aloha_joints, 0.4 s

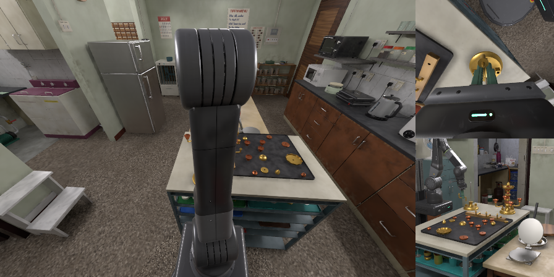R joints -13 16 121 6 37 -38, 362 17 106, 9 9 -99, -72 70 0, 9. Torso joints 505. Base. Camera -84 6 679, 79 6 -61, 7 -100 0
[-0.224, 0.288, 2.112, 0.109, 0.642, -0.661, 0.08, 0.505, 0.000, 0.000, 0.000]

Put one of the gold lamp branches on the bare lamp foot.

[-0.227, 0.365, 2.131, 0.123, 0.555, -0.662, 0.00, 0.505, 0.000, 0.000, 0.000]
